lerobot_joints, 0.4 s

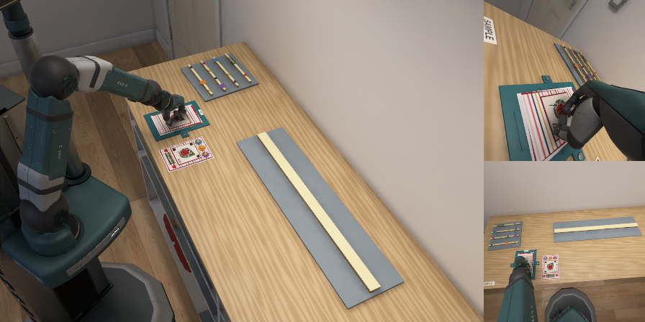R joints -93 19 116 7 0, 18 536 7, 0 1 -100, -5 100 1, 0, tips 18 35 105, 19 56 106, 7 43 72. Torso joints 470. Base. Camera 857 -312 1063, -38 57 -73, 83 56 0
{"j1.pos": -92.9, "j2.pos": 19.4, "j3.pos": 116.1, "j4.pos": 7.1, "j5.pos": -0.2, "grip.pos": 0, "thumb_x.pos": 17.6, "thumb_y.pos": 34.7, "thumb_z.pos": 105.3, "index_x.pos": 18.8, "index_y.pos": 55.9, "index_z.pos": 106.2, "middle_x.pos": 6.5, "middle_y.pos": 43.4, "middle_z.pos": 72.1, "t1.pos": 470.5, "forward.pos": 0.0, "left.pos": 0.0, "turn_left.pos": 0.0}

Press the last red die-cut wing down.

{"j1.pos": -92.9, "j2.pos": 19.6, "j3.pos": 116.4, "j4.pos": 7.1, "j5.pos": -0.3, "grip.pos": 2, "thumb_x.pos": 17.6, "thumb_y.pos": 34.8, "thumb_z.pos": 106.3, "index_x.pos": 17.6, "index_y.pos": 60.2, "index_z.pos": 108.5, "middle_x.pos": 6.5, "middle_y.pos": 43.4, "middle_z.pos": 74.2, "t1.pos": 470.2, "forward.pos": 0.0, "left.pos": 0.0, "turn_left.pos": 0.0}
